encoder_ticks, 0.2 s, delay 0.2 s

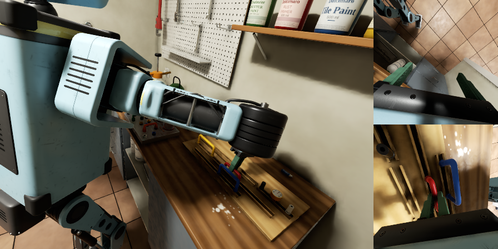R joints 72 88 -82 89 -80 85 122, 286 -569 57, -28 19 -94, -78 52 34, 11. L joints -12 69 41 134 86 -114 32, 253 447 197, 0 -1 -100, 0 100 -1, 110. Torso joints 502. Base. Camera -287 -562 538, 81 31 -50, 42 -90 12
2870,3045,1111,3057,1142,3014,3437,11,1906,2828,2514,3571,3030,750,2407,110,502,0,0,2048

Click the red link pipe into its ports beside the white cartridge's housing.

2879,3056,1125,3070,1143,3037,3443,0,1906,2828,2515,3571,3029,750,2406,110,502,0,0,2048
